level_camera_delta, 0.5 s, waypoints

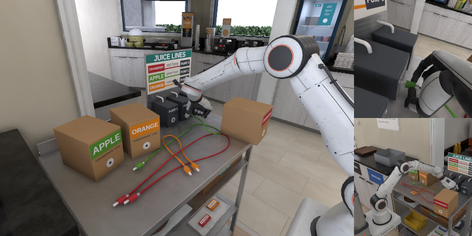R 90 477 994, -26 93 27, 73 0 69, 3, tips 25 49 154, 27 83 157, 9 64 89, -14 61 79, -31 60 72. Base. Camera 504, 1 44 90, 100 -2 0

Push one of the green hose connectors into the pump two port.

R494498502497500504497t503523489i503476485m500500500r500500500l501500500 B500500500
